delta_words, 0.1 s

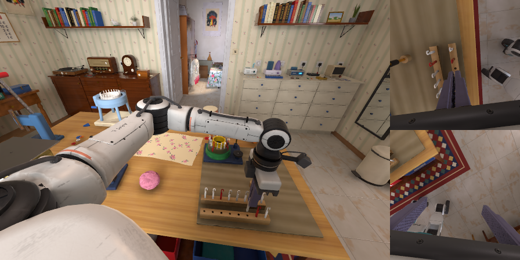R 434 189 -16, 0 100 0, 70 0 -72, 128. L 186 457 305, 0 100 0, -10 0 -99, 3. Base. Head 46 32. Camera 572, 0 52 85, 100 0 0

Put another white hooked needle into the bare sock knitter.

R right 0 L left 29 up 34 away 10 cw 1 close 3 B500500500 E499500
